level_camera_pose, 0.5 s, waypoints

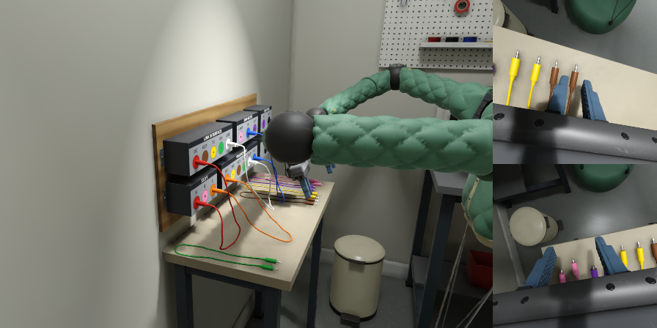R 345 449 1374, 34 93 -14, -36 -1 -93, 60. L 230 496 1214, 35 93 -12, -31 -1 -95, 21. Base. Camera 1321, 0 30 95, 100 -1 0
R586612593534593486464499407060 L557624554535593488469499405021 B500500500

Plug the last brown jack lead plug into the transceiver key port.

L558631553535593488468500405021
